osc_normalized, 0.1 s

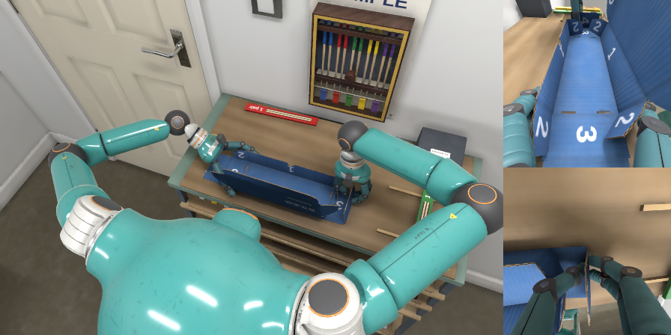R 432 -196 891, -7 -12 -99, 0 -99 12, 0, tips 0 -6 145, 12 8 146, -12 8 146. L 405 118 889, -4 -82 -57, -100 5 0, 126, tips 0 78 144, 12 -65 146, -12 -66 147. Base. Camera -128 -233 1855, 48 29 -83, 39 -92 -9

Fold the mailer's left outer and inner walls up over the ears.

[-0.008, 0.017, 0.017, -0.109, 0.006, 0.010, 1.00, 0.000, 0.000, 0.000, 0.000, 0.000, 0.000, 0.000, 0.000, 0.000, 0.000, 0.000, 0.000, 0.000, 0.000, 0.000, -0.99, 0.000, -0.007, -0.003, 0.000, 0.000, 0.000, 0.000, 0.000, 0.000, 0.000, 0.000, 0.000]
